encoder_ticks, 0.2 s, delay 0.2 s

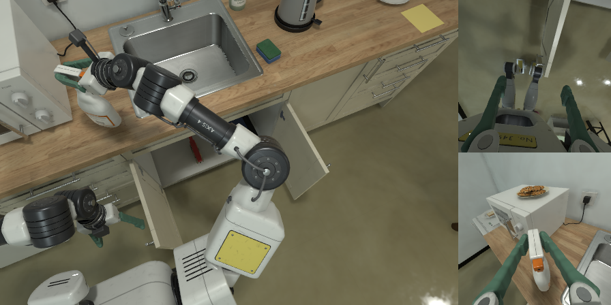R joints 8 140 67 86 -29 25 121, 780 -150 1035, 63 69 -36, 74 -67 1, 23. L joints 169 -5 -81 98 -84 47 -160, 399 -70 721, -21 0 -98, 0 -100 0, 124. Torso joints 127. Camera 202 -369 1571, 34 -15 -93, -40 -92 0
2137,3638,2816,3032,1716,2337,3421,23,3976,1987,1123,3165,1095,2578,230,124,127

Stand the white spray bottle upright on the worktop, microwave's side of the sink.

2072,3694,2811,2969,1767,2314,3407,14,3976,1988,1124,3167,1095,2577,232,124,128
